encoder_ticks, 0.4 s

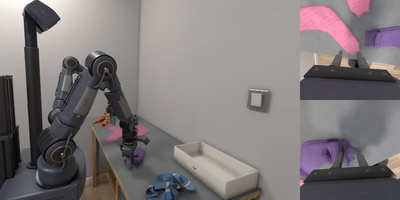R joints -17 28 -8 124 -20 24 63, 388 -124 781, 12 16 -98, -59 -78 -20, 42. L joints 0 12 -4 110 -23 58 13, 395 279 882, 0 0 -100, 9 -100 0, 46. Torso joints 410. Base. Camera 94 -906 1231, 44 89 -14, 90 -44 4
1857,2366,1955,3463,1825,2320,2766,42,2049,2184,1998,3305,1791,2707,2195,46,410,0,0,2048

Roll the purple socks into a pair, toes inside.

1853,2376,1955,3456,1826,2319,2770,2,2049,2184,1998,3305,1791,2707,2195,46,410,0,0,2048
